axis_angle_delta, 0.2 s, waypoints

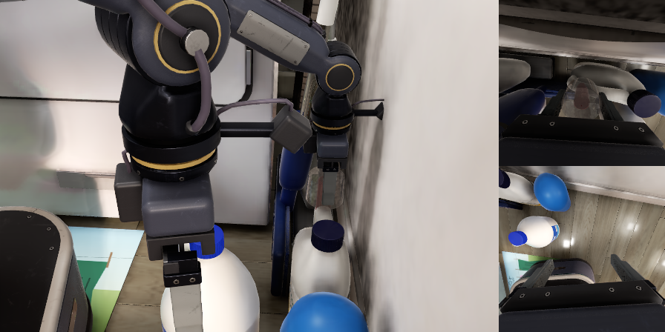R 416 -182 454, 0 0 -100, 0 -100 0, 110. L 674 185 268, 3 0 -100, -22 -97 -1, 64. Camera 421 -491 765, 14 83 -54, 99 -16 0

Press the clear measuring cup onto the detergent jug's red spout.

right position: 0.0 0.0 0.0; rotation: 0.99 0.13 -0.09 0.1
left position: 0.0 0.0 -0.2; rotation: -0.93 0.37 -0.03 0.4; gripper: 8.6
